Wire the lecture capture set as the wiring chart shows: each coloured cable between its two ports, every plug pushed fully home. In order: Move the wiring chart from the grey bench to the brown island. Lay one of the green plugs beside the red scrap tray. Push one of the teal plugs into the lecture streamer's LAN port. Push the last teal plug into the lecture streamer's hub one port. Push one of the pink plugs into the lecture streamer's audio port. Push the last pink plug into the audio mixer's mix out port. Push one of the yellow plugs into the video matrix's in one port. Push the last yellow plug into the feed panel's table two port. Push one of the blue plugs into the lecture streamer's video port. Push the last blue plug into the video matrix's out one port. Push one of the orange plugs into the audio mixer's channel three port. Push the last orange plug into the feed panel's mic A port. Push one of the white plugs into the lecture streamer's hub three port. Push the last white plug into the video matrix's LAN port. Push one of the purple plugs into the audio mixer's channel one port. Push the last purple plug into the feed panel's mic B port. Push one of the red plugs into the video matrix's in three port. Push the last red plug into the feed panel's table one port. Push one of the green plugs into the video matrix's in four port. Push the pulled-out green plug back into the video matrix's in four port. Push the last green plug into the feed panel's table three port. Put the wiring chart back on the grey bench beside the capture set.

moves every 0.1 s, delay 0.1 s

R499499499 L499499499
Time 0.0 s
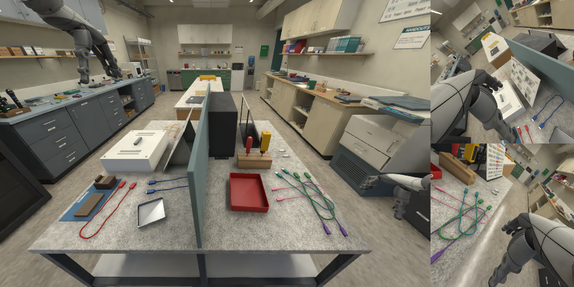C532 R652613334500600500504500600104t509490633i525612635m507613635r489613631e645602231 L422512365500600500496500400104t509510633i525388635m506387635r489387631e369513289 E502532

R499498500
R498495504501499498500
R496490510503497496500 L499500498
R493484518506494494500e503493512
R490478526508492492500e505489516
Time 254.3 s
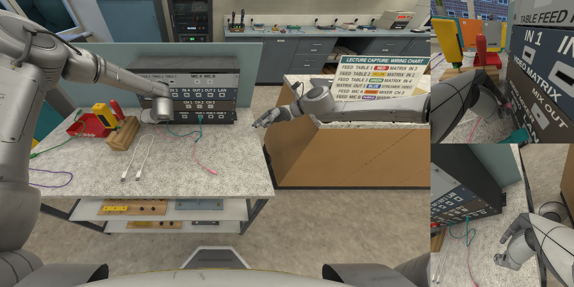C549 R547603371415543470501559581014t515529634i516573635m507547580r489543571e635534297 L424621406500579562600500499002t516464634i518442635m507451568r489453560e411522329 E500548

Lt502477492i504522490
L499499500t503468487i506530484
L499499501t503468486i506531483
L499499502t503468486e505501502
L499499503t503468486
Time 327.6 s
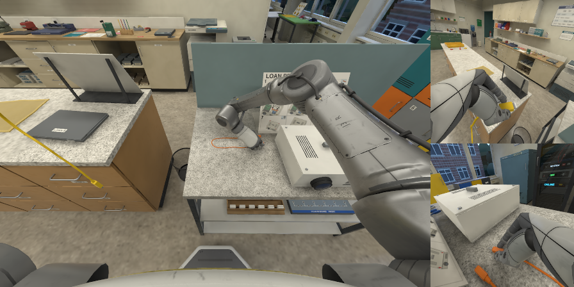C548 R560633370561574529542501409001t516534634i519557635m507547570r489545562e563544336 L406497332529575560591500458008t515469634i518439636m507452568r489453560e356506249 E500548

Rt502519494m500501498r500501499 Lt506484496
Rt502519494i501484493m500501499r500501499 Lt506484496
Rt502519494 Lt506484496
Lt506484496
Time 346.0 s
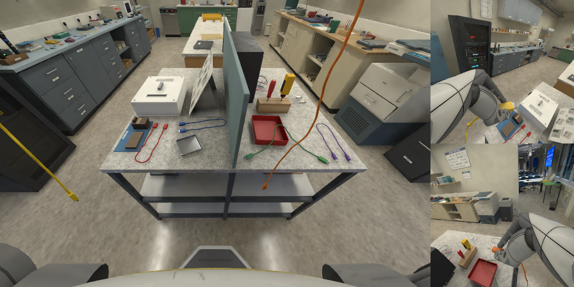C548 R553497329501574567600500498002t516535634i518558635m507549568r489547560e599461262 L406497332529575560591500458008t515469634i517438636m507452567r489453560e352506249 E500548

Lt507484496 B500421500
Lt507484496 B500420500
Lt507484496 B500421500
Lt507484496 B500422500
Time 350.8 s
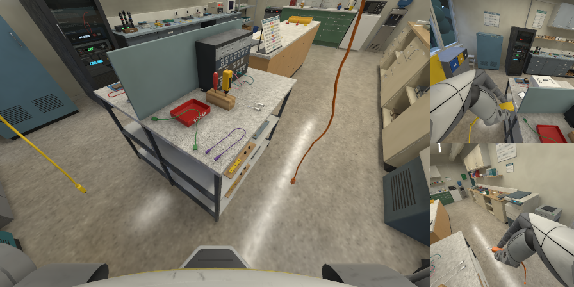C548 R553497329501574567600500498002t516535634i518558635m507549568r489547560e603461263 L406497333529574560590500457008t515469634i517439635m507452568r489453560e356506250 E500548

Lt506478494i504521491m500500499 B511434588
Lt506483495i503518493 B511435588
Lt506480494i500522490 B510436588
Lt506481494i502520491r500500499 B510436587
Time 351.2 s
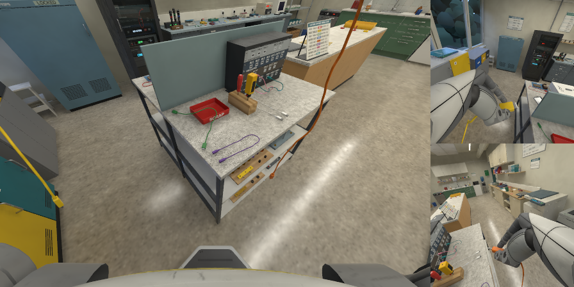C548 R553497329501574567600500498002t516535634i518558635m507549568r489547560e603461263 L405497333529575560591500457007t515469634i522439636m507452567r489453560e355506250 E500548

Lt507485496i499517493 B510438584
Rt502517495i503482493 Lt507484496i495517493 B510440581
Rt502516496i503484494 Lt508482495 B509442579
Rt502516496 Lt508483496i502515494 B508445575
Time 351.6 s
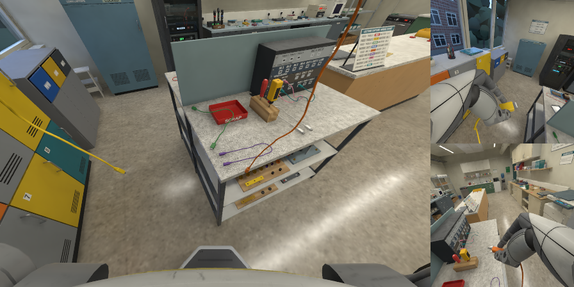C548 R553497329501574567600500498002t516535635i518557636m507549568r489547560e603461263 L405497333529575560591500457008t515470634i517439636m507452567r489453560e355506250 E500548

Rt502516495 Lt507483496m500500501 B508447571
Rt502516495 Lt507483496 B508451567
Lt507484496 B507455562
Lt507484496 B506459556
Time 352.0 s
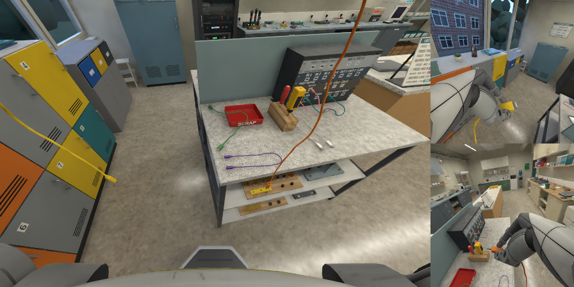C548 R553497329501574567600500498002t516535635i520558636m507549568r489547560e602461263 L405497332529575560591500458008t515469635i518439636m507452568r489453560e355506250 E500548

Lt507484496r500500501 B504462550
Lt507484496 B504467545
Lt507484496 B503472539
Lt507484496 B503477532
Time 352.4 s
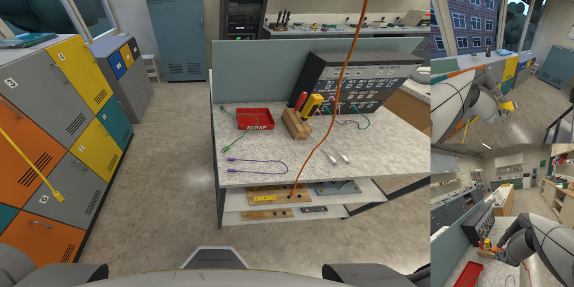C548 R553497329501574567600500498002t516535635i520558636m507549568r489547560e602461262 L405497332529575560591500458008t515469635i518439636m507452568r489453560e355506249 E500548

Lt507484496 B502482524
Lt507484496 B501487517
Lt507484496 B501492510
Lt507484496 B501496504
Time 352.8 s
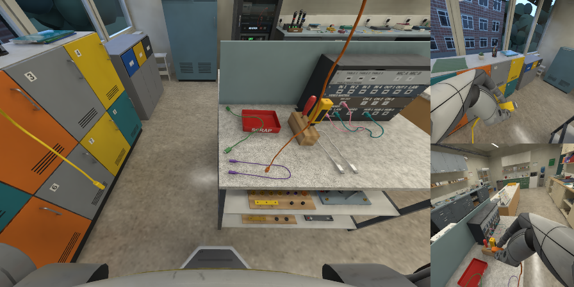C548 R553497329501574567600500498002t516535635i520558636m507549568r489547560e602461262 L405497332529575560591500458008t515469635i518439636m507452568r489453560e355506250 E500548

Lt507484496 B500496501
Lt507484496 B500492500
Lt507484496 B501485500
Rt505516495i501483493 Lt508484496 B501479499
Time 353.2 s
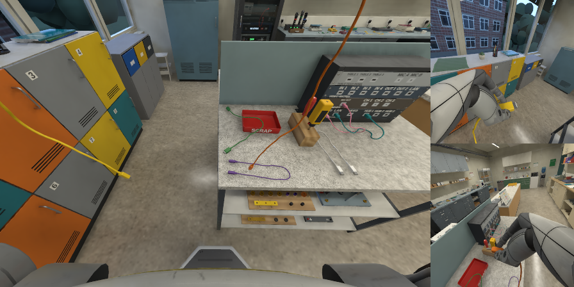C548 R553497329501574567600500498002t516535635i520558636m507549568r489547560e603461262 L405497332529574560591499458008t515469635i518439636m507452568r489453560e356506249 E500548

Rt505518494i501481492 Lt508481495i503518493 B501474499
Rt505516495i501483493 Lt508480494i503520492 B502469500
Rt505515495 Lt508484496i502516494 B502463500
Rt505515495 Lt508484496 B502458500
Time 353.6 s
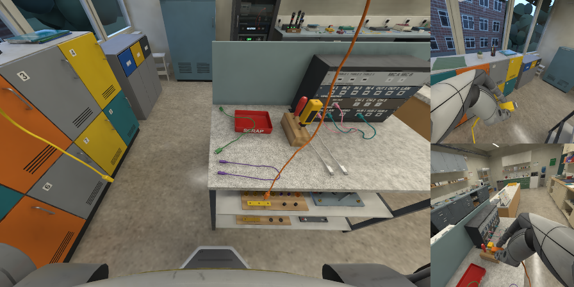C548 R553497329501574567600500498002t516536635i521558636m507549568r489547560e602461262 L406497332529575560591500457008t515469635i518439636m507452568r489453560e354506250 E500548

Rt505515495 Lt507484496 B502454500
Rt506515496 Lt507484496 B503449500
Rt506515496 Lt508484496 B503444499
Rt506516496 Lt508484496 B503440499
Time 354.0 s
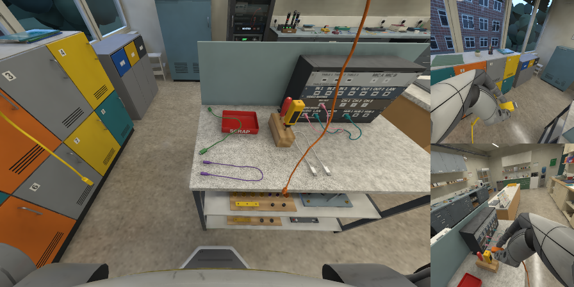C548 R553497329501574567600500498002t516535634i521557636m507549568r489547560e601461262 L406497332529574560591499457008t515469635i518439636m507452568r489453560e353506249 E500548

Rt506516495 Lt508484496 B503437500
Rt507516495 Lt508484496 B504434500
Rt507516495 Lt508484496 B504431500
Rt507516495 Lt508484496 B504428500
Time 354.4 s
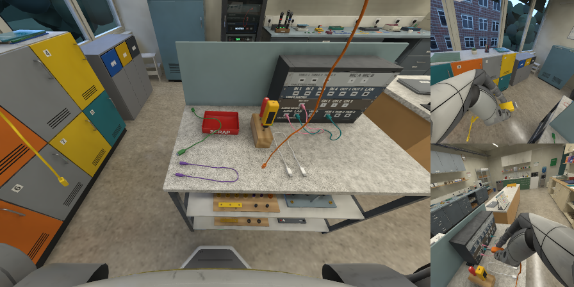C548 R553497329501574567600500498002t516535635i521557636m507549568r489547560e604461262 L406497332529575560591500457008t515469635i518439636m507452568r489453560e356506249 E500548

Rt507516495 Lt508484496 B503426500
Rt508516495 Lt508484496 B504425499
Rt508516495 Lt508484496 B504424499
Rt508516495 Lt508484496 B504423500
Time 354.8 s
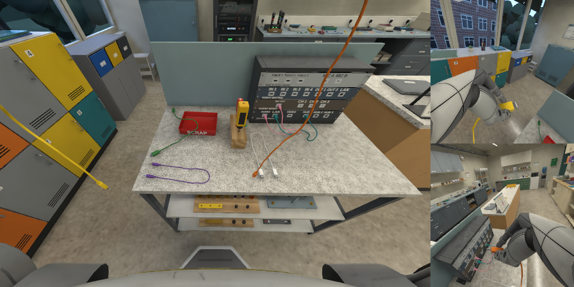C548 R553497329501574567600500498002t516535635i521557636m507549568r489547560e599461262 L406497332529575560591500457008t515469635i518439636m507452568r489453560e352506249 E500548

Rt508516495 Lt508484496 B504422500
Rt508516495 Lt508484496 B504422499
Rt508516495 Lt508484496 B504423499
Rt508516495 Lt508484496 B504424500
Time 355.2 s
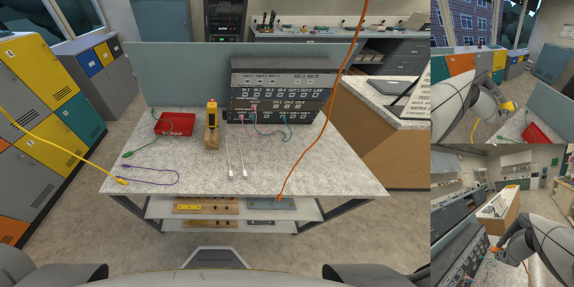C548 R553497329501574567600500498002t516535635i521557636m507549568r489547560e599461262 L405497332529575560591500458008t515469635i518439636m507452568r489453560e352506249 E500548

Rt508516495 Lt508484496 B504425500
Rt508516495 Lt508484496 B504428500
Rt508516495 Lt508484496 B504430499
Rt508516495 Lt508484496 B503433500
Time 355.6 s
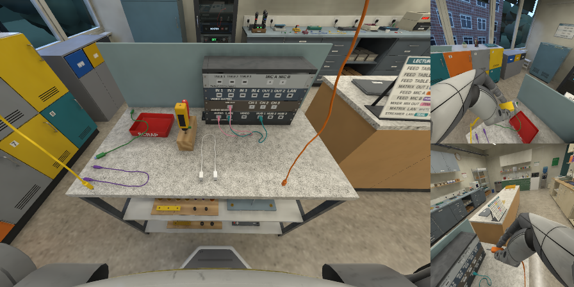C548 R553497329501574567600500498002t516535635i521558636m507549568r489547560e599461262 L405497332529575560591500458008t515469635i518439636m507452568r489453560e352506249 E500548

Rt508516495i500484493 Lt508484496 B503436500
Rt508516495 Lt508484496 B503439500
Rt508516495 Lt508484496 B503442499
Rt508516495 Lt508484496 B503447500
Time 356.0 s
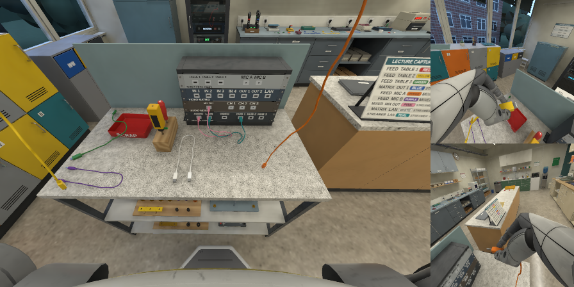C548 R553497329501574567600500498002t516536635i520558636m507549568r489547560e603461262 L405497332529575560591500458008t515469635i518439636m507452568r489453560e355506249 E500548

Rt508516495 Lt508484496 B503451500
Rt508516495 Lt508484496 B502456500
Rt508516495 Lt508484496 B502461499
Rt508516495 Lt508484496 B502467500
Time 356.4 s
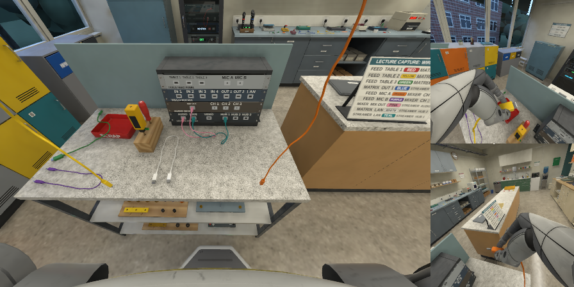C548 R553497329501574567600500498002t516536635i520558636m507549568r489547560e600461262 L405497332528575560591500458008t515469635i518439636m507452568r489453560e353506249 E500548

Rt508516495 Lt508484496 B501472500
Rt508516495i501483493 Lt508484496 B501477500
Rt508516495i501484493 Lt508484496 B501482500
Rt508516495i502484494 Lt508484496 B501488500
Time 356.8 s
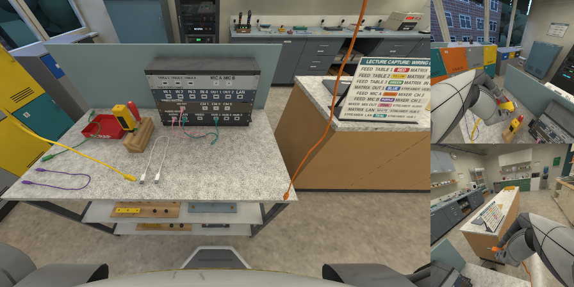C548 R553497329501574567600500498002t516535635i518558636m507549568r489547560e603461262 L405497332528575560591500458008t515469635i518439636m507452568r489453560e355506249 E500548

Rt508516495i503485494 Lt508484496
Rt508516495 Lt508484496
Rt508515495i502483493 Lt508484496
Rt508515495 Lt508484496
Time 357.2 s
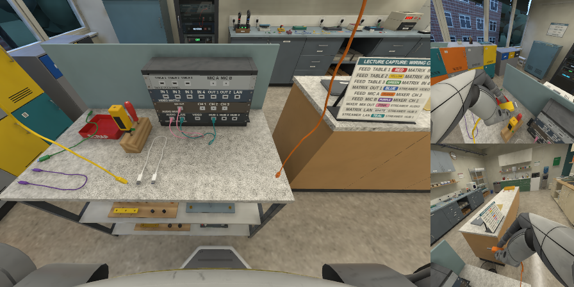C548 R553497329501574567600500498002t516536634i519558636m507549568r489547560e603461262 L405497332529575560591500458008t515469635i518439636m507452568r489453560e356506249 E500548

Rt508515495 Lt508484496
Rt508515495 Lt508484496
Rt508515496 Lt508484495
Rt508515496 Lt508484495
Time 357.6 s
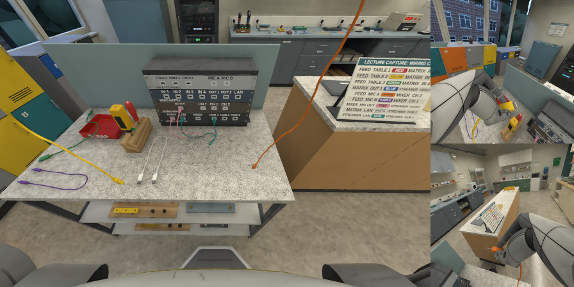C548 R553497329501574567600500498002t516536634i519558636m507549568r489547560e603461262 L406497332529575560591500458008t515469634i518439636m507452568r489453560e355506249 E500548

Rt508515496 Lt508484496
Rt508516495 Lt508484496i502516494
Rt508516495 Lt508484496
Rt508515495 Lt508484496
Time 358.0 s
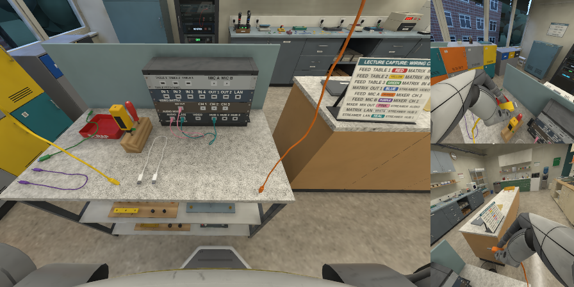C548 R553497329501574567600500498002t516535634i519558636m507549568r489547560e603461262 L405497332529575560591500458008t515469634i517439636m507452568r489453560e356506249 E500548

Rt508515495 Lt508484496
Rt508515496 Lt508484496
Rt508515496 Lt508484496
Rt508515496 Lt508484496
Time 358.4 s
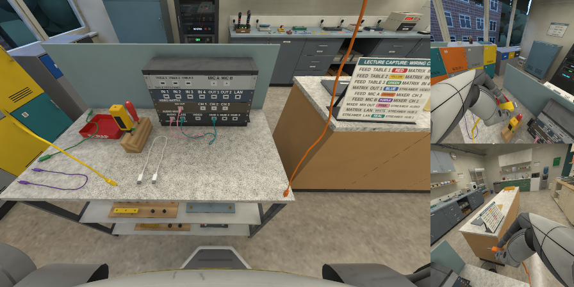C548 R553497329501574567600500498002t516535634i519558636m507549568r489547560e603461262 L405497332529575560591500458008t515469634i517439636m507452568r489453560e356506249 E500548

Rt508515495 Lt508484496
Rt508515495 Lt508484496
Rt508515495 Lt508484496
Rt508515496 Lt508484496
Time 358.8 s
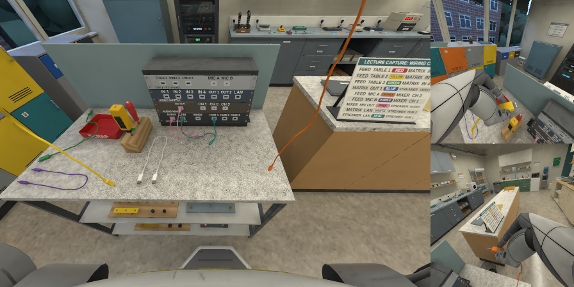C548 R553497329501574567600500498002t516535634i519558636m507549568r489547560e603461262 L405497332529575560591500458008t515469634i517439636m507452568r489453560e356506249 E500548

Rt508515496 Lt508484496
Rt508515496 Lt508484496
Rt508515496 Lt508484496
Rt508515496 Lt508484496
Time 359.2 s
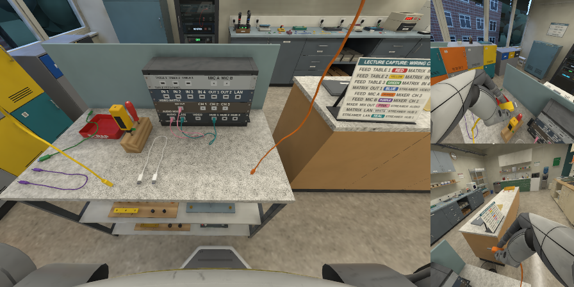C548 R553497329501574567600500498002t516535634i519558636m507549568r489547560e603461262 L405497332529575560591500458008t515469634i517439636m507452568r489453560e356506249 E500548

Rt508515495 Lt507484496
Rt508515495 Lt507484496
Rt508515495 Lt507484496
Rt507515496 Lt507484496
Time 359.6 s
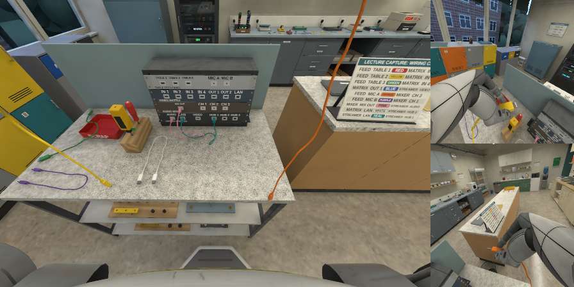C548 R553497329501574567600500498002t516535634i519558636m507549568r489547560e603461262 L405497332529575560591500458008t515469634i517439636m507452568r489453560e356506249 E500548

Rt507515496 Lt507484496
Rt507515496 Lt507484496
Rt508515496 Lt507484496
Rt508515496 Lt507484496
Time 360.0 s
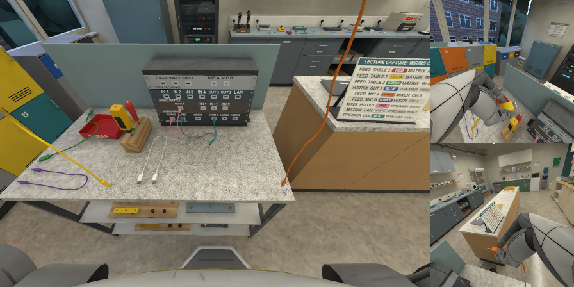C548 R553497329501574567600500498002t516535634i519558636m507549568r489547560e603461262 L405497332529575560591500458008t515469634i517439636m507452568r489453560e356506249 E500548

Rt508515495 Lt507484496
Rt508515495 Lt507484496
Rt507515495 Lt507484496
Rt507515496 Lt507484496
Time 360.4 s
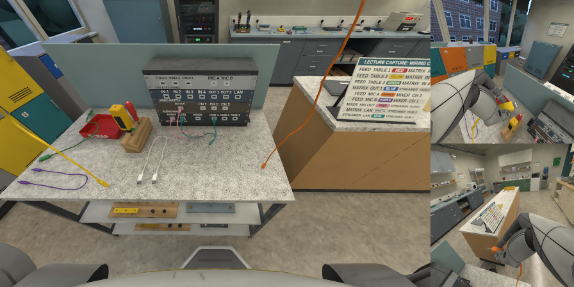C548 R553497329501574567600500498002t516535634i519558636m507549568r489547560e603461262 L405497332529575560591500458008t515469634i517439636m507452568r489453560e356506249 E500548

Rt507515496 Lt507484496
Rt507515496 Lt507484496
Rt507515496 Lt507484496
Rt507515495 Lt507484496
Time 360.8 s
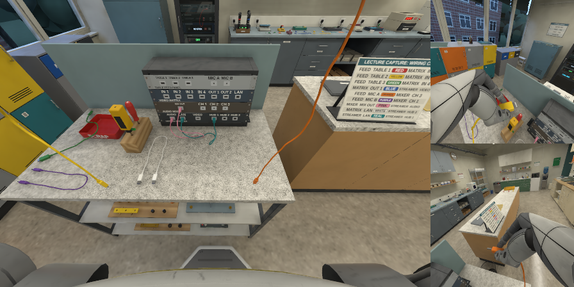C548 R553497329501574567600500498002t516535634i519558636m507549568r489547560e603461262 L405497332529575560591500458008t515469634i517439636m507452568r489453560e356506249 E500548

Rt507515495 Lt507484496
Rt507515495 Lt507484496
Rt507515496 Lt507484496
Rt507515496 Lt507484496
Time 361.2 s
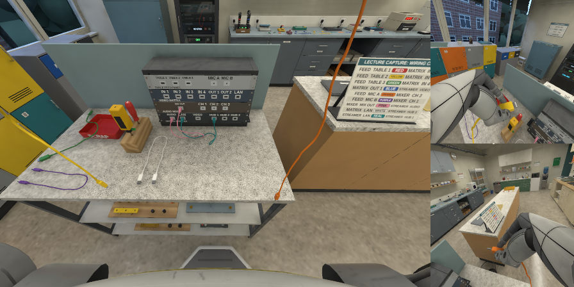C548 R553497329501574567600500498002t516535634i519558636m507549568r489547560e603461262 L405497332529575560591500458008t515469634i517439636m507452568r489453560e356506249 E500548

Rt507515496 Lt507484496
Rt507515496 Lt507484496
Rt507515496 Lt507484496
Rt507515495 Lt507484496
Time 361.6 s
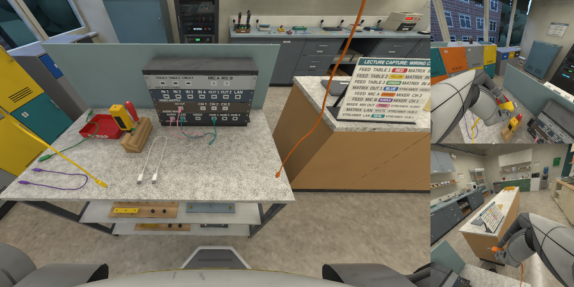C548 R553497329501574567600500498002t516535634i519558636m507549568r489547560e603461262 L405497332529575560591500458008t515469634i517439636m507452568r489453560e356506249 E500548

Rt507515495 Lt507484496
Rt507515495 Lt507484496
Rt507515496 Lt507484496
Rt507515496 Lt507484496
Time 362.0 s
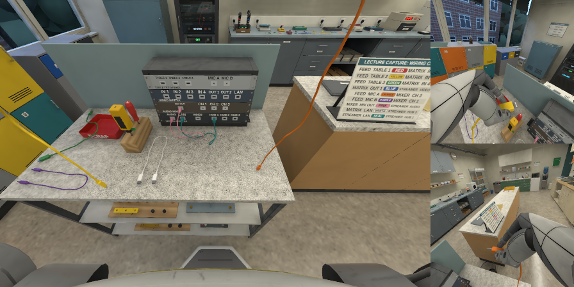C548 R553497329501574567600500498002t516535634i519558636m507549568r489547560e603461262 L405497332529575560591500458008t515469634i517439636m507452568r489453560e356506249 E500548

Rt507515496 Lt507484496
Rt507515496 Lt507484496
Rt507515495 Lt507484496
Rt507515495 Lt507484496
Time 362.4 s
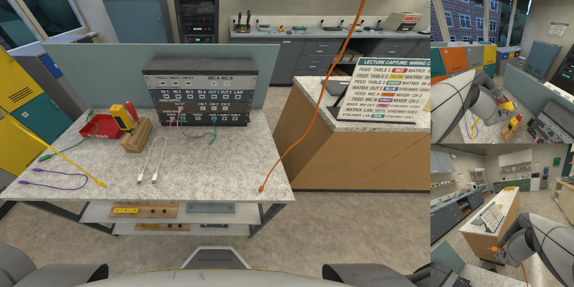C548 R553497329501574567600500498002t516535634i519558636m507549568r489547560e603461262 L405497332529575560591500458008t515469634i517439636m507452568r489453560e356506249 E500548

Rt507515495 Lt507484496
Rt507515496 Lt507484496
Rt507515496 Lt507484496
Rt507515496 Lt507484496
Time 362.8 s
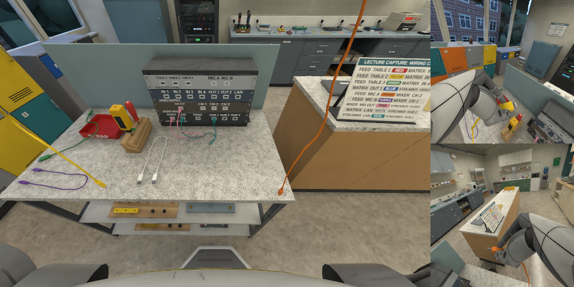C548 R553497329501574567600500498002t516535634i519558636m507549568r489547560e603461262 L405497332529575560591500458008t515469634i517439636m507452568r489453560e356506249 E500548

Rt507515496 Lt507484496
Rt507515496 Lt507484496
Rt507515495 Lt507484496
Rt507515495 Lt507484496
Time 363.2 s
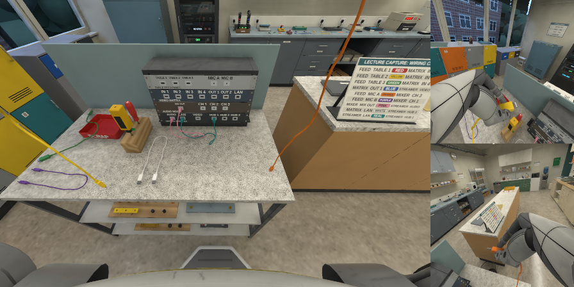C548 R553497329501574567600500498002t516535634i519558636m507549568r489547560e603461262 L405497332529575560591500458008t515469634i517439636m507452568r489453560e356506249 E500548

Rt507515495 Lt507484496
Rt507515496 Lt507484496
Rt507515496 Lt507484496
Rt507515496 Lt507484496
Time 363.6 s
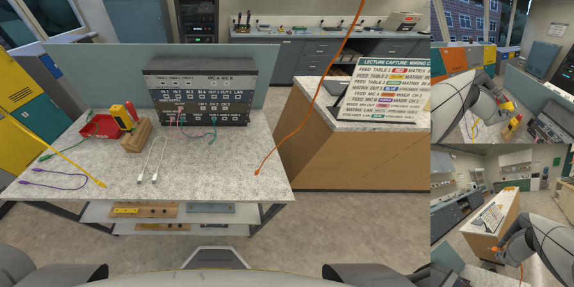C548 R553497329501574567600500498002t516535634i519558636m507549568r489547560e603461262 L405497332529575560591500458008t515469634i517439636m507452568r489453560e356506249 E500548

Rt507515496 Lt507484496
Rt507515496 Lt507484496
Rt507515496 Lt506484496
Rt507515495 Lt506484496
